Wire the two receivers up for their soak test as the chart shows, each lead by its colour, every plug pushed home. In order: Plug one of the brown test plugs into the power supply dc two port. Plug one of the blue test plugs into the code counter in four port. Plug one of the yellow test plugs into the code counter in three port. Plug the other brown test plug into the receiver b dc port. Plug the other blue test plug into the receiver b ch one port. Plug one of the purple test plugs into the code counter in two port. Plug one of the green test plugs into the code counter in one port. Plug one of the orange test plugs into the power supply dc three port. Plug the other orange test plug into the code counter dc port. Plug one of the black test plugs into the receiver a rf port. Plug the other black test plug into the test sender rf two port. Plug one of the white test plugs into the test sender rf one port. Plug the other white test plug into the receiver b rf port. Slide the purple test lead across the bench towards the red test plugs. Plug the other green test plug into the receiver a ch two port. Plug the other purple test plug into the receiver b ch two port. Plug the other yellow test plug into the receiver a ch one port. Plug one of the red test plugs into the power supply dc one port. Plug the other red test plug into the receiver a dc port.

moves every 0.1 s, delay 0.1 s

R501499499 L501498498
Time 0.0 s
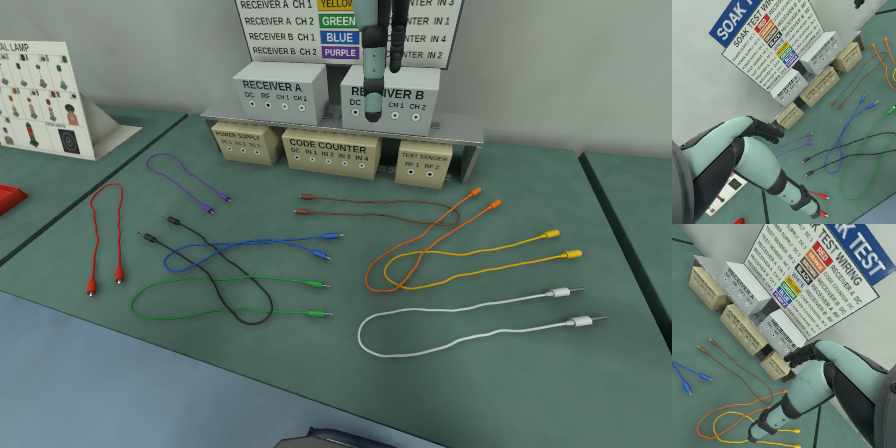C550 R507523311500600500522500598081t513490603i518589604m503590605e571486257 L411516291500600500478500402080t513510603i518411604m503410605e366523233 E513534

R501495498 L501495498
R500487496501500500500e497487494 L500488497501500500500e499489496
R500479495e496476489 L500480495e498478491
R500473495e495472488 L501474494e499473493
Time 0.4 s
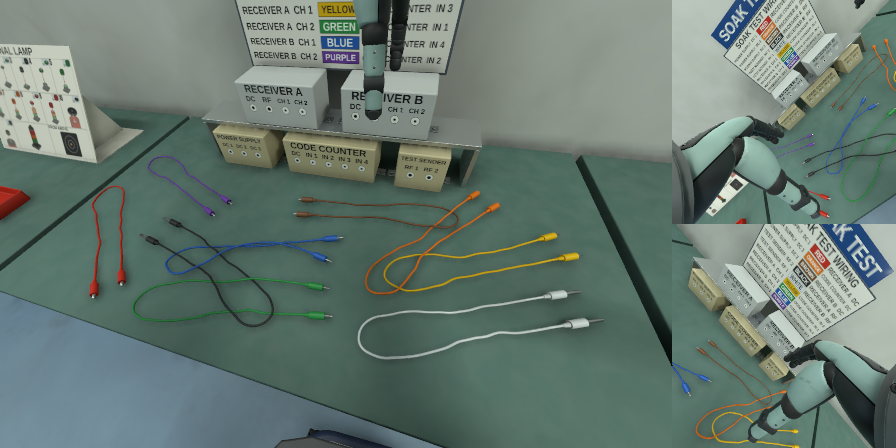C549 R507523311500600500522499598081t513490603i518589604m503590605e570487257 L412516292500600500478500402080t513510603i518411604m503410605e367524234 E513534

R501474496e494475491 L501473496e500475501
R502476499e495477493 L501475499e499477503
R501479502e496478494 L502478502e499478500
R501481501e495479494 L502480501e499479500
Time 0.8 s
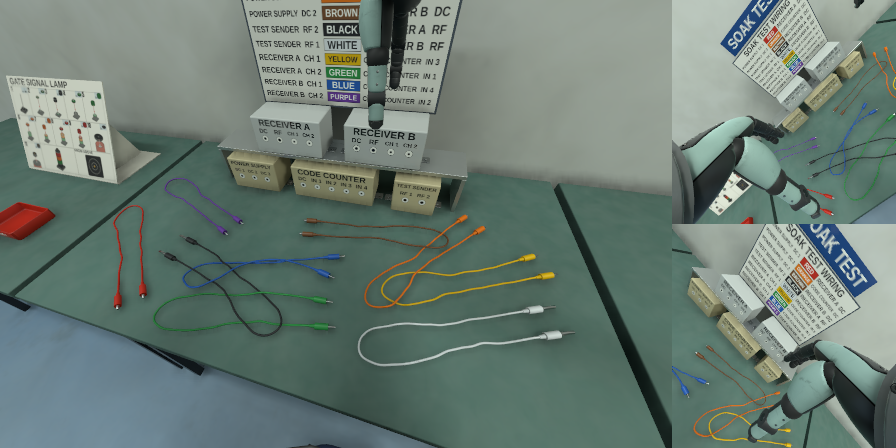C546 R509524318500600501522499598081t513490603i518589604m503590605e570488260 L413517299500600500478500403080t513510603i518411604m503410605e368525241 E513534

R501482500e496480495 L501481499e499482501
R501481499e496480496 L501480499e499482501
R502483500e497481497 L502482500e499481501
R502490501e498484499 L502488501e498485500
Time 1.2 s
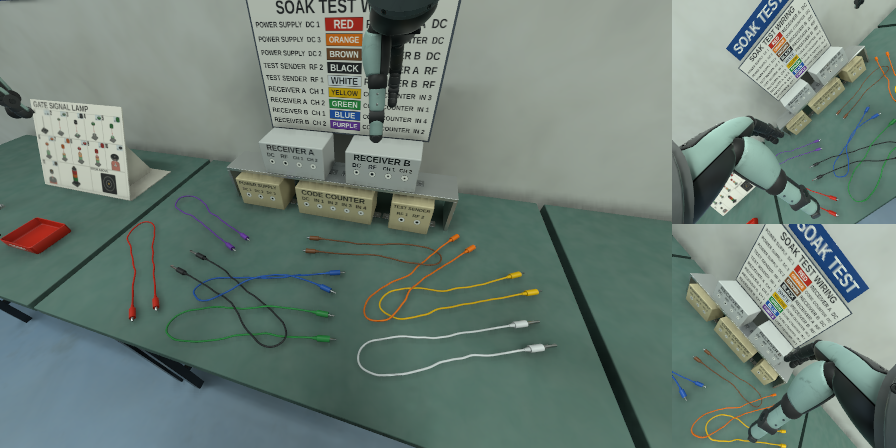C544 R510527324500600500522500598081t513490603i518589604m503590605e570488261 L415520305500600500478500403080t513510603i518411604m503410605e369526246 E513534

R502497501e498493501 L501495501e499494502
R501500500499500500500e498500501 L501499500
L501499500499500500500
hold
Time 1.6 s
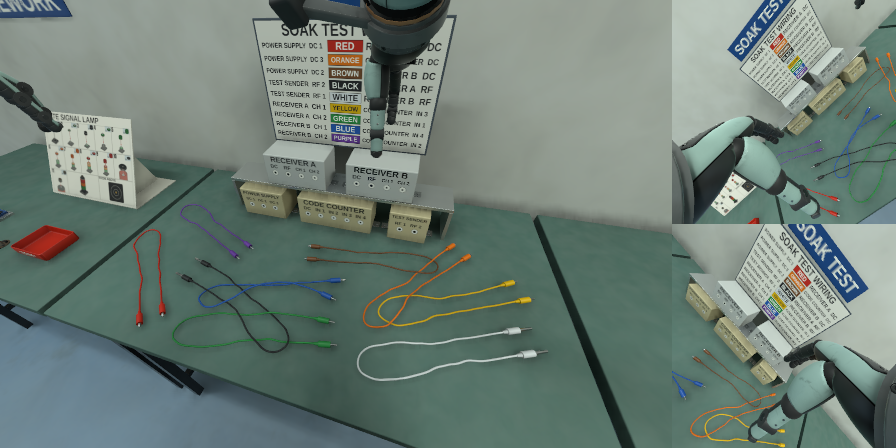C542 R511532328500600500522500597081t513490603i518589604m503590605e570490265 L416524309500600500478500403080t513510603i518411604m503410605e369529250 E513534

hold
E497501
E482507
L501498498 E460514
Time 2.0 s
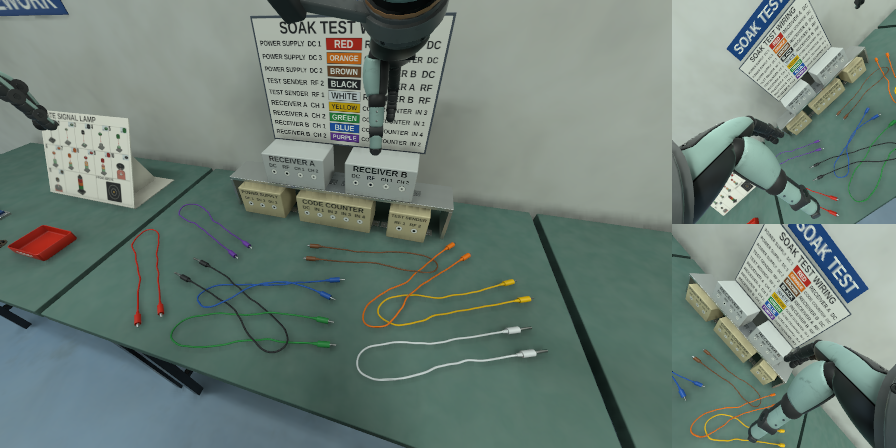C543 R511531327500600499522501598081t513490603i518589604m503590605e569489264 L415523308500600499478499402080t513510603i518411604m503410605e369528249 E513534

E447519
E454516
hold
hold
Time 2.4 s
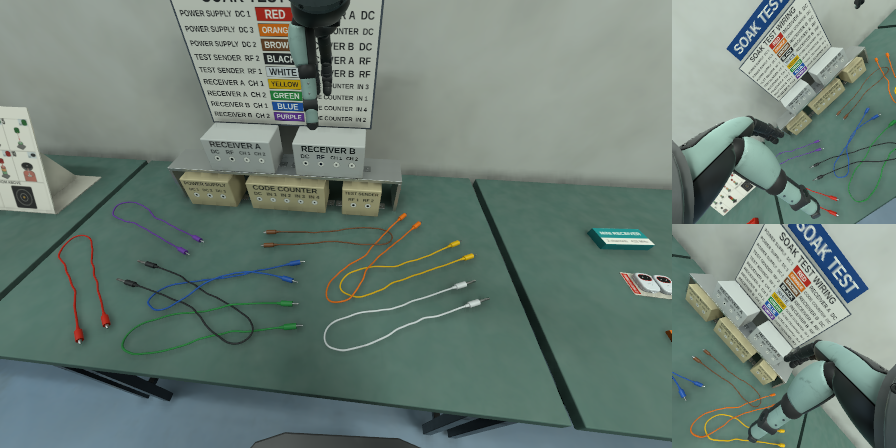C547 R492530329500600499504501600081t513490603i518589604m503590605e562488277 L402522293500600499496499400080t513510603i518411604m503410605e367527226 E502538

hold
hold
hold
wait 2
B503503499
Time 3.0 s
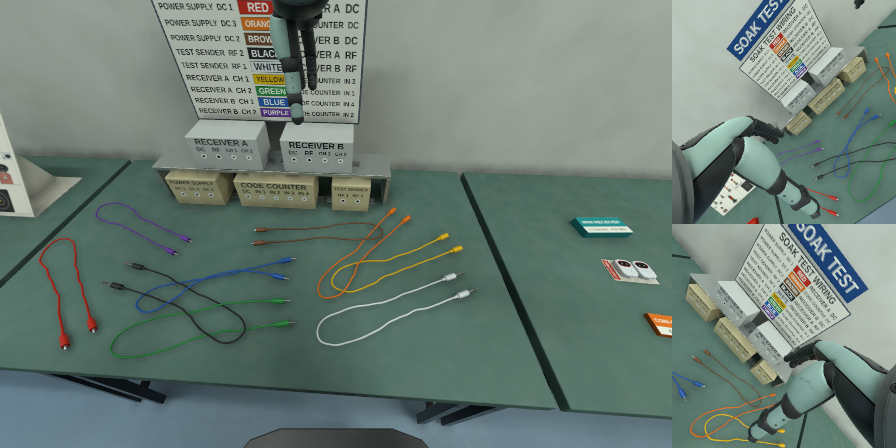C547 R488529329500600500500500600081t513490603i518589604m503590605e559488280 L400522289500600499500499400080t513510603i518411604m503410605e367527221 E500539

B509512497
B518524495
R495500503500500500500 B526534493
R492501505 B531541491
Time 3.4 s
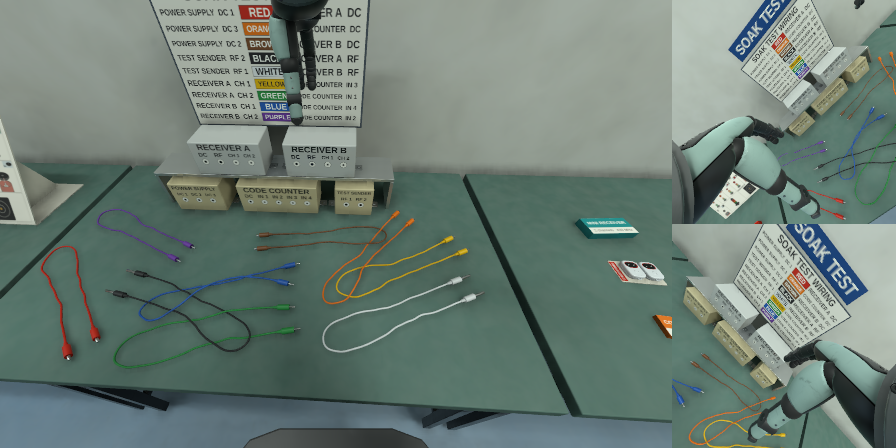C547 R488529329500600500500500600081t513490603i518589604m503590605e558488281 L399521289499600500500500400080t513510603i518411604m503410605e367527221 E500539

B534544490
B534544490
B531540491
B525533493
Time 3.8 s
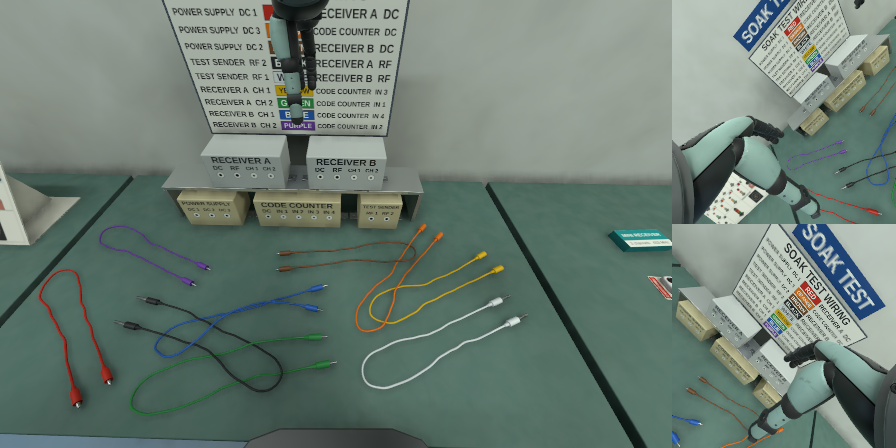C548 R488530329500600499500501600081t513490603i518589604m503590605e563488278 L400522289501600499500499400080t513510603i518411604m503410605e371527218 E500539

B518524495
B510513497
hold
hold
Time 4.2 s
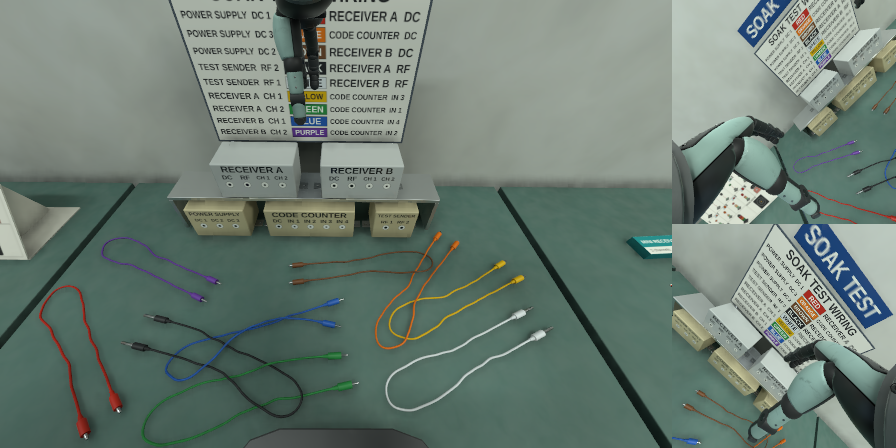C548 R489529328500600500500500600081t513490603i518589604m503590605e562487278 L400522288500600499500499400080t513510603i518411604m503410605e369526220 E500539

hold
hold
hold
hold
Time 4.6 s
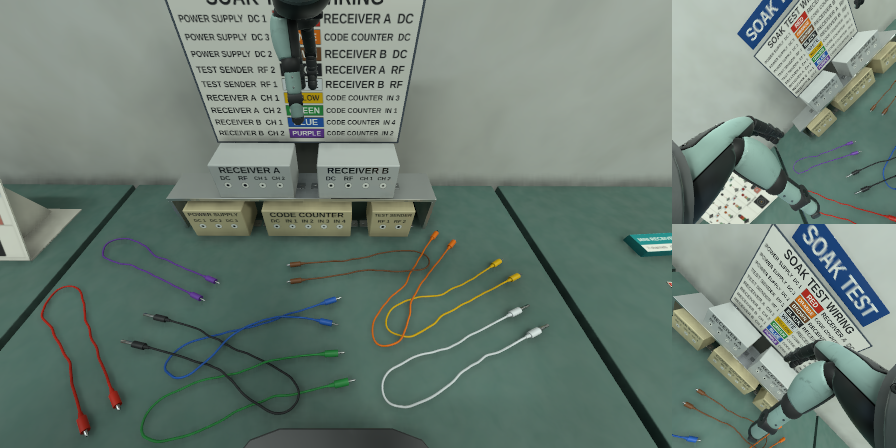C547 R488529329500600500500500600081t513490603i518589604m503590605e559488280 L399522289500600499500499400080t513510603i518411604m503410605e367527222 E500539

hold
hold
hold
hold
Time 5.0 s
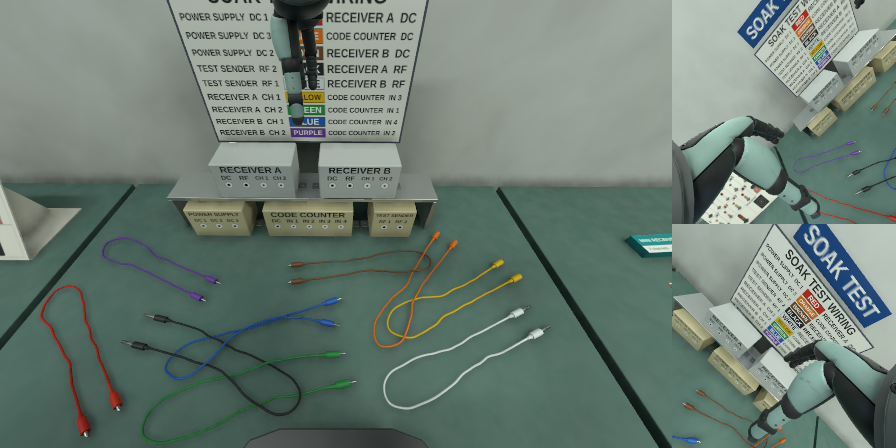C547 R488529329500600500500500600081t513490603i518589604m503590605e560488280 L400522289500600499500499400080t513510603i518411604m503410605e368527221 E500539

Lm500501500
Li498500500m500516499
Li496500500m500537488
Li496500500m501548468
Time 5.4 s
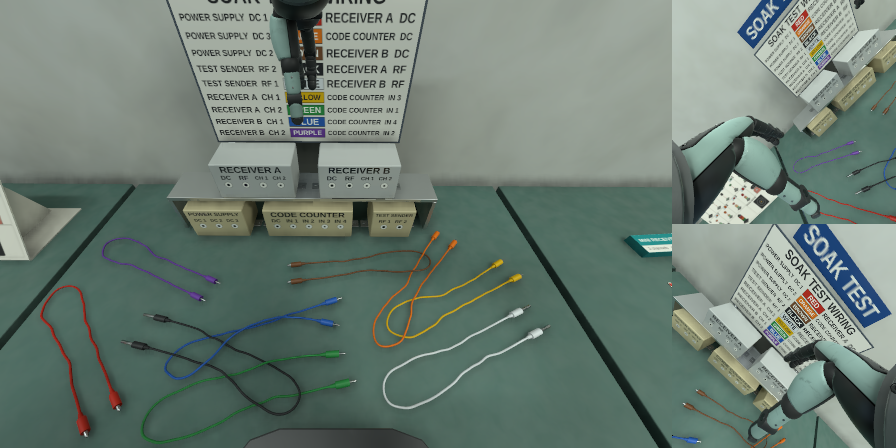C547 R488529329500600500500500600081t513490603i518589604m503590605e560488280 L400522289500600499500499400080t513510603i517411604m503419605e367527221 E500539

Li497500500m502538463
Lm502518471
hold
Lm500502494
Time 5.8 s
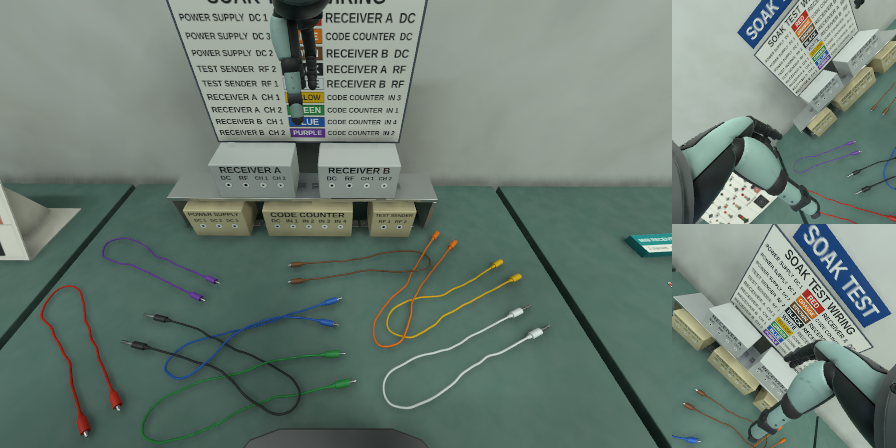C547 R488529329500600500500500600081t513490603i518589604m503590605e560488280 L400522289500600499500499400061t513510603i513411604m505463568e367527221 E500539

Lm500500496
L501500499t500494501i499505501
L501502499t500491500i499510498
L501502498t500489495i500512494
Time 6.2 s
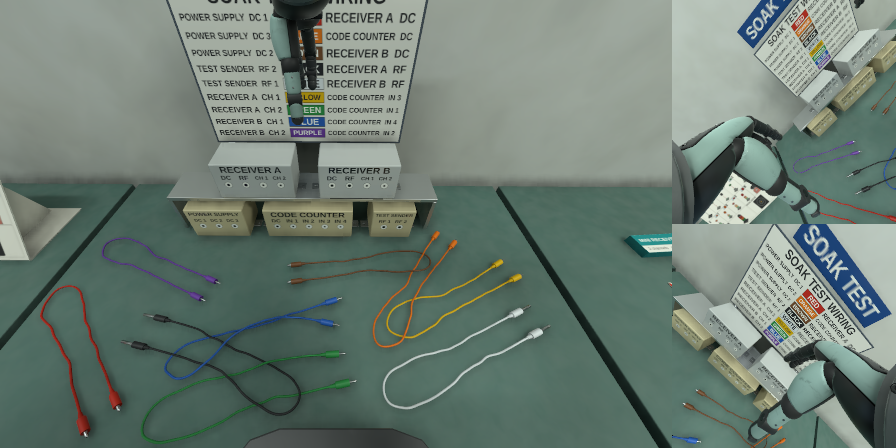C547 R488529329500600500500500600081t513490603i518589604m503590605e560488280 L400522289500600499500499400059t513510604i513412604m505463563e367527221 E500539

Lt500487489i500513488
Lt500488487i500511488
Lt500489490i500510492
L502498499t501489495i501510497
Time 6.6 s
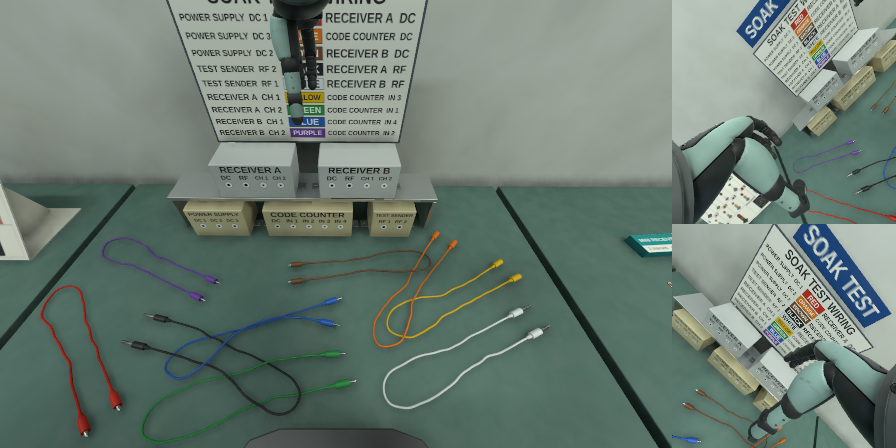C547 R488529329500600500500500600081t513490603i518589604m503590605e560488280 L399523289500600499500499400032t513492594i513431593m505463563e367527220 E500539

Lt501490498i501505499
Lt501495499i501505500
L502497498t500498500i501504500
L503496498
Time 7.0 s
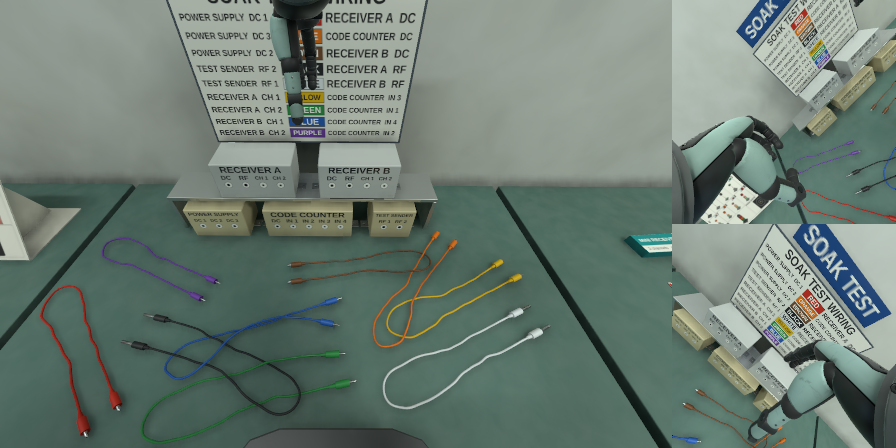C547 R488529329500600500500500600081t513490603i518589604m503590605e560488280 L400523289500600499500499400019t514482590i514438591m505463563e367527221 E500539

L502497498
Lt500498500i500501500
Lt500499499i500502499m500500499
Lt500501500i499500500
Lt500499500i500501500
L499500499500499500500t501494498i501506498m500500498
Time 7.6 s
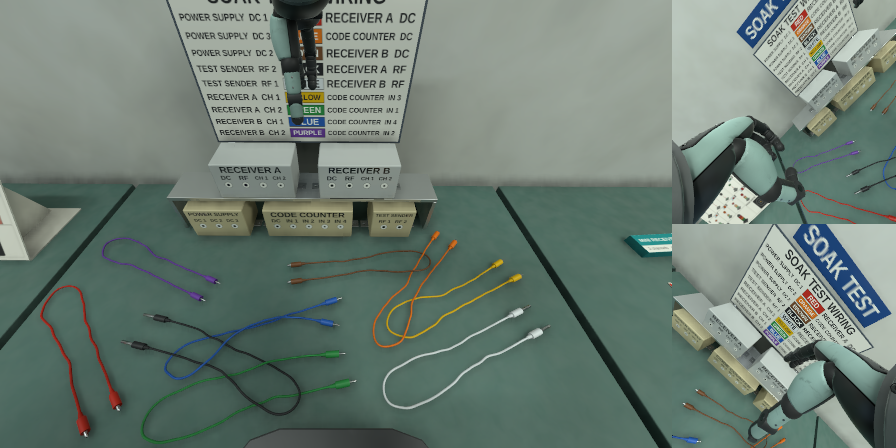C547 R488529329500600500500500600081t513490603i518589604m503590605e560488280 L400522289500600499500499400016t514481590i514442591m505463562e367527221 E500539

L496503499499497499500t500498500i500500501m500500501
L493506499499495498500m500500501
L490508500499493497500e497510498
L488512500499491496500i500498500e497512498
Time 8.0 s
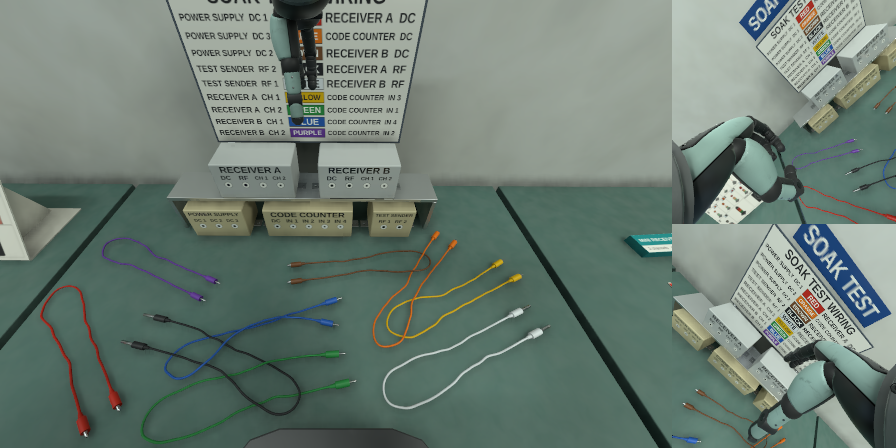C547 R488529329500600500500500600081t513490603i518589604m503590605e560488280 L397525289503600498506498400013t514479590i514443592m505463562e367528219 E500539

L486516501498490496500e497513497
L485519502497489495500e496517499
L485523503497488494500e496520499
L486528504496488493500e496523500
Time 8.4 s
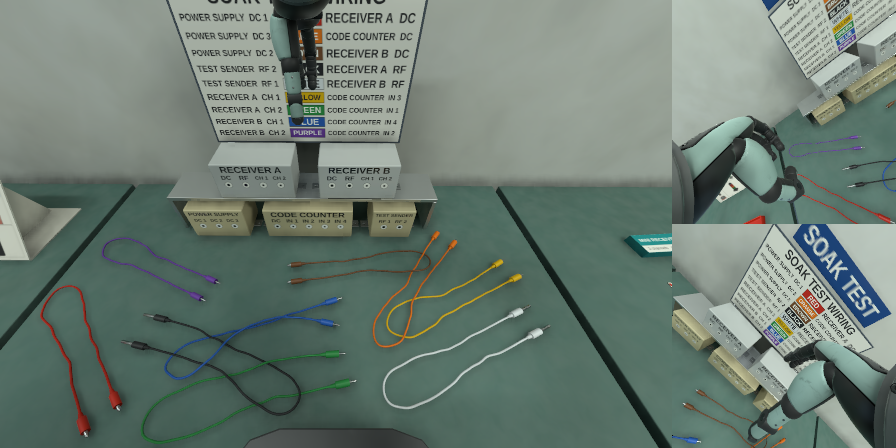C547 R488529329500600500500500600081t513490603i518589604m503590605e560488280 L391532290510599496519494402015t514480590i514442592m505463563e365535218 E500539

L488533506496488492500e496527503
L491537509495489491500e496531506
L497540512494490490500e497532512
Re499501501 L504543515494491490500e499533516
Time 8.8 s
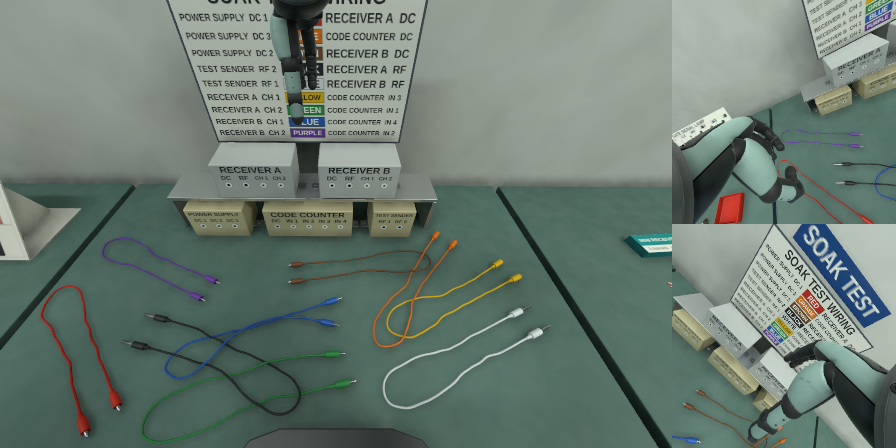C547 R488529329500600500500500600081t513490603i518589604m503590605e560488280 L386550294526596491537482409015t514480590i514442592m505463563e364547220 E500539

L512546518493493491500e501535520
L521547522492495491500e503535526
L532545524492497492500e506534533
L542542525493499494500e510533539
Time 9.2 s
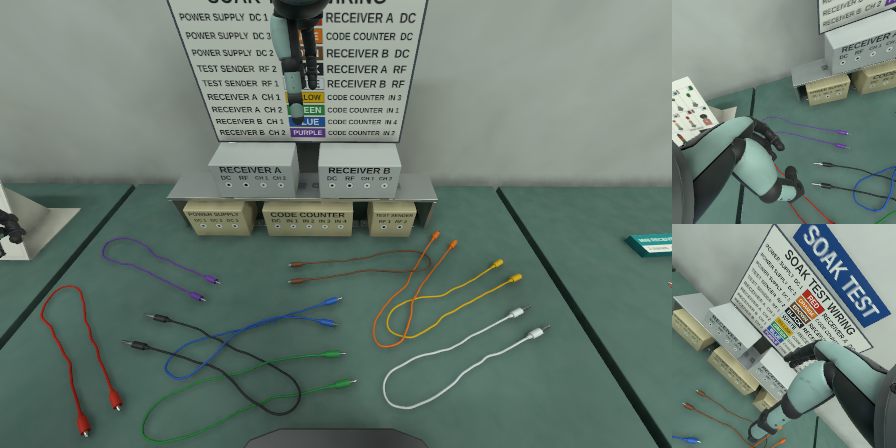C547 R488529329500600500500500600081t513490603i518589604m503590605e560488280 L393571303541590483542465416015t514480590i514442592m505463563e364561229 E500539

L551538525493502496500e514530544
L559534523494505497500e518525547
L566530520495507500500e522520550
L569524516496508503500e525514552
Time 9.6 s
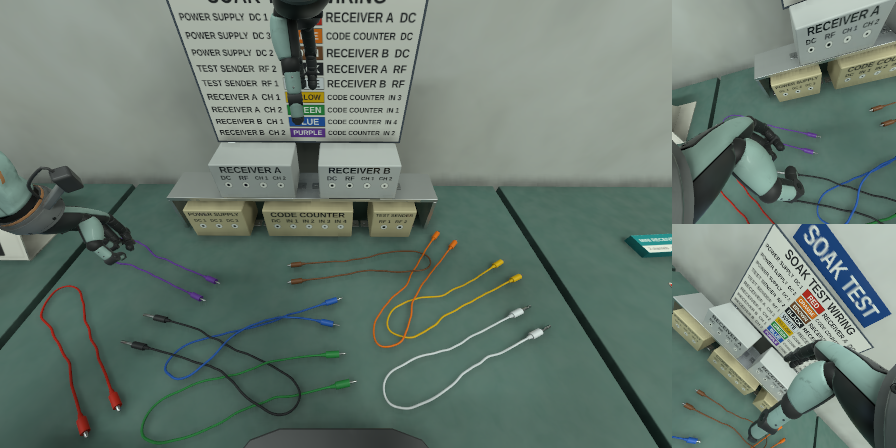C547 R488529328500600500500500600081t513490603i518589604m503590605e560488280 L417588313544585470536453419015t514480590i514442592m505463563e370573248 E500539

L570519510498509505500e528507551
L569515505500511507500
L565512500502511509500
L558511495504511511500e534489543
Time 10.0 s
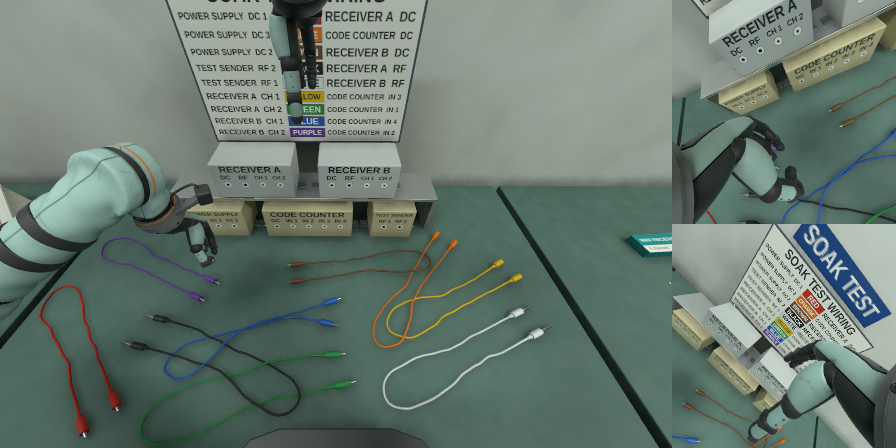C547 R488529328500600500500500600081t513490603i518589604m503590605e560487279 L446598317529588461528454416015t514480590i514442592m505463563e382575271 E500539

L551509492505511513500e533483539
L543508491507510513500e534480535
L536507491508510513500e533478530
L528506491509509513500e531477525
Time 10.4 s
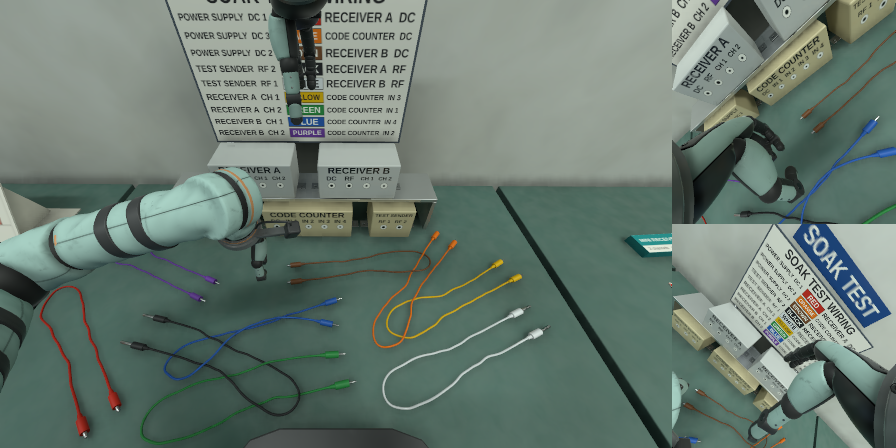C547 R488529328500600500500500600081t513490603i518589604m503590605e559487279 L465602315507594465523465409015t514480590i514442592m505463563e396567289 E500539

L520505493510508513500e529477521
L514505494509507512500e526478517
L509503496509507511500e523480512
L505501498509506510500e520480509
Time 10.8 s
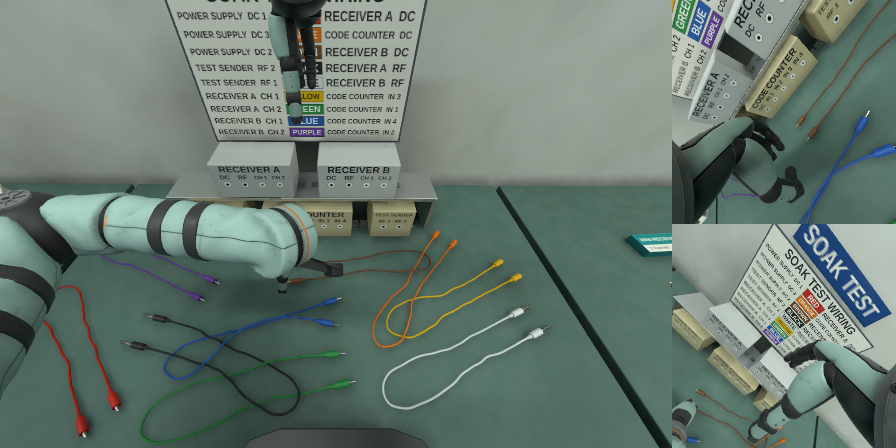C547 R488529328500600500500500600081t513490603i518589604m503590605e559487279 L474606313481596481515484402015t514480590i514442592m505463563e410556299 E500539

L503501499508504508500e517483507
L501501499506503507500
L500499500505503505500e510490503
L500498500504502503500
